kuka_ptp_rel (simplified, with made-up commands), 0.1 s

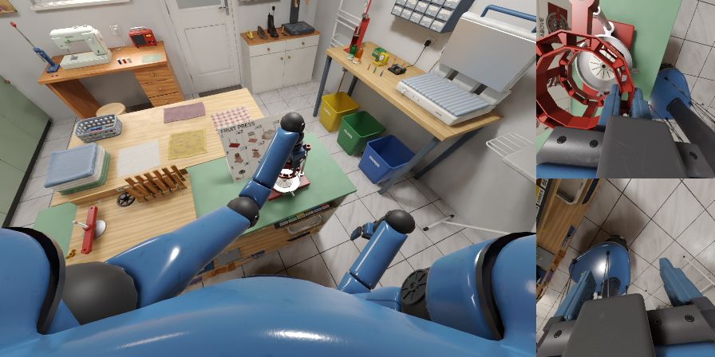R joints 40 -9 121 0 -112 -20, 300 -400 950, 0 0 -100, -34 -94 0, 94. L joints -31 41 77 6 -110 -32, 582 -108 1104, 7 -15 -99, -91 -41 0, 19. Torso joints 790. Base. Camera 102 0 1704, 56 1 -83, 1 -100 0

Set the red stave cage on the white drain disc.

L: PTP_REL {A1 0.03, A2 -0.40, A3 -0.57, A4 0.14, A5 1.03, A6 -0.57}
L: GRIP(0.0)
